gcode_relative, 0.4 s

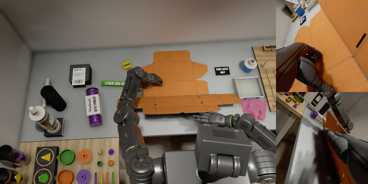R 326 -129 881, 12 28 -95, 34 89 30, 24, tips 47 87 62, 22 121 81, 4 127 89, -15 122 81, -33 101 75. L 606 133 794, 1 0 -100, -16 99 0, 81, tips 13 10 103, 17 -89 104, 4 -89 105, -11 -90 102, -24 -88 86. Base. Camera -39 188 2113, 42 3 -91, -4 -100 -5

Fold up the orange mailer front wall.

T1 G91 G1 X49.7 Y-1.9 Z42.3 A-1.4 B0.3 C1.1 S24.0
T1 M100 (little) 0.3 -0.2 -1.2
